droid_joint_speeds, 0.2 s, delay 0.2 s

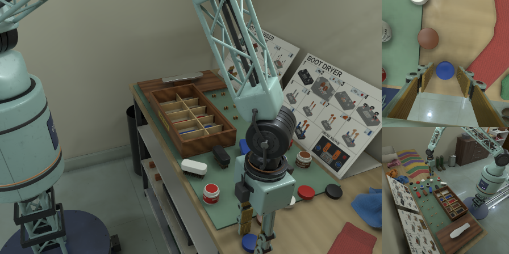R joints 48 57 96 0 27 -48, 578 -616 828, 0 0 -100, 0 -100 0, 65. Torso joints 222. Base. Camera 229 -1028 1525, 32 76 -56, 92 -39 0

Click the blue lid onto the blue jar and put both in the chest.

[0.00, 0.00, 0.00, 0.00, 0.00, 0.00, 0.78, 0.000, 0.000, 0.000, 0.00]
